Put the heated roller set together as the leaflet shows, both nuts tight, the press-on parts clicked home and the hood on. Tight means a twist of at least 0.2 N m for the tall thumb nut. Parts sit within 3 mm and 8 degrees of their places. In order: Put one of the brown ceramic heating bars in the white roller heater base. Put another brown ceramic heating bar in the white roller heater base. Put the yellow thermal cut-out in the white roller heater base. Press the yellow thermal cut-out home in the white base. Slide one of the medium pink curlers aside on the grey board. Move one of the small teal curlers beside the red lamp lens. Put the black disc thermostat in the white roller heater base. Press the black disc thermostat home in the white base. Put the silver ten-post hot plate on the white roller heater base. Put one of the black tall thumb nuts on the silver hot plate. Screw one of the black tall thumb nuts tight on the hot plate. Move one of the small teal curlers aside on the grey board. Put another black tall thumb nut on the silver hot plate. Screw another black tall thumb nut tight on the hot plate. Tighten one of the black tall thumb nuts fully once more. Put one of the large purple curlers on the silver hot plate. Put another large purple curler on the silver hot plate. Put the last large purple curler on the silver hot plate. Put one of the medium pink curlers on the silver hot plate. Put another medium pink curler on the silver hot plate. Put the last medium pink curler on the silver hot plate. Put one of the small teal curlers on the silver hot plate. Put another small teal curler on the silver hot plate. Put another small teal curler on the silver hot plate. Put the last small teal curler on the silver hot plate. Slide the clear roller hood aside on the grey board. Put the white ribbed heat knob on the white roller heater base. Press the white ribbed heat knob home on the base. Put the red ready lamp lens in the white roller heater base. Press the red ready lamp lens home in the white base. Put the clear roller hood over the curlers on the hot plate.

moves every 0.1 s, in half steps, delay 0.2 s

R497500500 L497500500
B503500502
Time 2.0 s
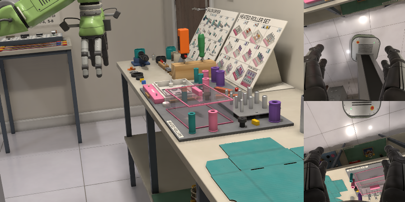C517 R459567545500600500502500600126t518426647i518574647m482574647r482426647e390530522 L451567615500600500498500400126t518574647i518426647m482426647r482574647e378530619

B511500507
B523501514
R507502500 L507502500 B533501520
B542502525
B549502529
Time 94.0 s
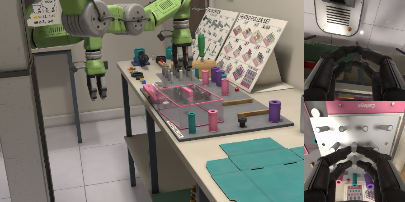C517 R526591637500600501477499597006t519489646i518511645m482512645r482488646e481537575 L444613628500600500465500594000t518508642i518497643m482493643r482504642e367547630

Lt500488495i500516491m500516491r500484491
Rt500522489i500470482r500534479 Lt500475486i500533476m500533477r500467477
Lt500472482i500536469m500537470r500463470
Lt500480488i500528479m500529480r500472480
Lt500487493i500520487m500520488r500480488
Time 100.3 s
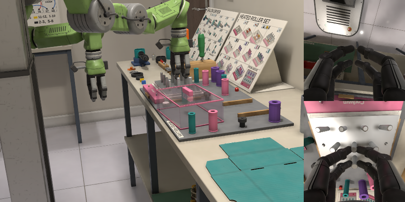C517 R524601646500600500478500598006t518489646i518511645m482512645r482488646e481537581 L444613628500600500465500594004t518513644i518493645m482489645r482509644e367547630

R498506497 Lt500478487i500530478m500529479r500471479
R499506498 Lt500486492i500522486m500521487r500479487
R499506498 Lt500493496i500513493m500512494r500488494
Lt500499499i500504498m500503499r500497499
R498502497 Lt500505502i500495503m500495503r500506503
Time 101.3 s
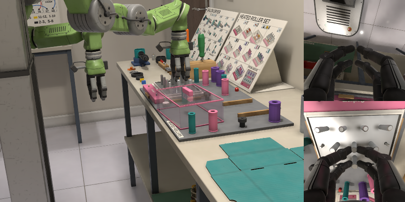C517 R524603646500600500478500598006t518489646i518511645m482512645r482488646e482538581 L444613628500600500465500594000t518510643i518496644m482492644r482506643e367547630

Lt500480487i500529478m500529479r500472479
Lt500487492i500521486m500521487r500480487
Lt500494496i500512493m500512493r500489494
Lt500501500i500502499m500502499r500499500
Lt500505502i500494503m500495502r500506503
hold
Li500496502
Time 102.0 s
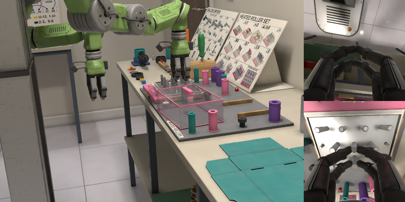C517 R524603646500600500478500598006t518489646i518511645m482512645r482488646e482538581 L444613628500600500465500594000t518510643i518496644m482492643r482505643e367547630

Lt500489495i500516491m500516492r500484491
Lt500476486i500533476m500533478r500467477
Lt500472482i500537469m500537471r500463470
Lt500480488i500528479m500529480r500472480
Lt500487493i500520487m500520488r500480488
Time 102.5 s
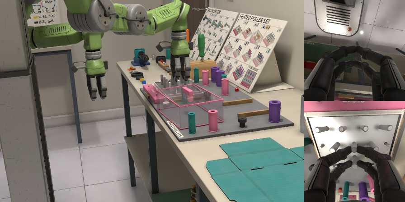C517 R524603646500600500478500598006t518489646i518511645m482512645r482488646e482538581 L444613628500600500465500594000t518507642i518498642m482494642r482503641e367547630

Lt500494497i500512494m500512494r500489494
Lt500501500i500502499m500502499r500498499
Lt500506502i500495503m500495503r500506503
Li500495503
hold
Lt500488495i500516491m500516492r500484492
Lt500475487i500533476m500533478r500467478
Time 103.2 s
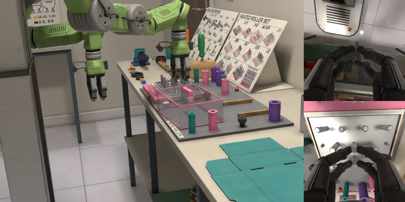C517 R524603646500600500478500598006t518489646i518511645m482512645r482488646e482538581 L444613628500600500465500594004t518513644i518493646m482489645r482509644e367547630

Lt500472482i500536469m500537471r500463470
Lt500480488i500528479m500529480r500472480
Lt500487492i500520486m500521487r500480487
Lt500494497i500512494m500512494r500489494
Lt500501500i500502499m500502499r500498499
Lt500506502i500495503m500494503r500506503
hold
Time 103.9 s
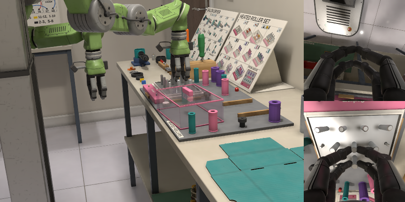C517 R524603646500600500478500598006t518489646i518511645m482512645r482488646e482538581 L444613628500600500465500594000t518509642i518497643m482493642r482504642e367547630

Lt500501500i500499500m500501500r500501500
Rm499468481r499533479 Lt500485493i500520487m500521488r500479488
R499496498 Lt500473484i500535472m500536473r500464473
Lt500474483i500534471m500535472r500465471
Li500533473m500533474r500467473
